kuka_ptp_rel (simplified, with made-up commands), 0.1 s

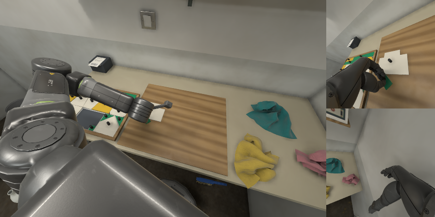R joints 159 58 -103 75 -95 115 -145, 349 -464 623, 0 0 -100, 87 -50 0, 96, tips 15 -12 123, 21 106 124, 4 106 125, -13 107 122, -28 104 102. L joints 69 68 -101 140 31 -100 126, 307 312 72, 0 1 -100, -65 -76 -1, 6, tips 15 -35 125, 24 -55 125, 7 -56 125, -10 -43 56, -22 -42 51. Torso joints 366. Base. Head 33 52. Camera 55 41 601, 51 34 -79, 55 -84 0

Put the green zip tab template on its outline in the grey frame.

L: PTP_REL {A1 -0.93, A2 5.20, A3 0.10, A4 0.21, A5 -0.59, A6 2.42, A7 -0.31}
L: GRIP(0.0)
L: SET_thumb({thumb_x 0.8, thumb_y -1.2, thumb_z -0.7})
L: SET_index({index_x -0.1, index_y 1.0, index_z -0.8})
